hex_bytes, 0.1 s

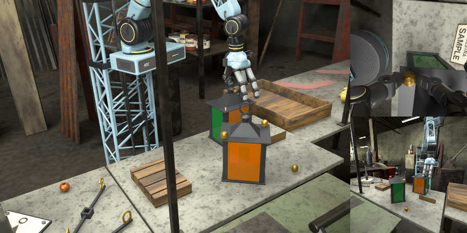R 232 511 1330, 0 100 0, 52 0 -85, 18, tips 0 -21 175, 30 100 174, 0 20 178, -30 96 176. Base. Camera 1486, -3 42 90, 100 6 0

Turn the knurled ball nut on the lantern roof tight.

8027FC8067F47F96B2E2F8007D980D80080080080083A8148008127FD800800800
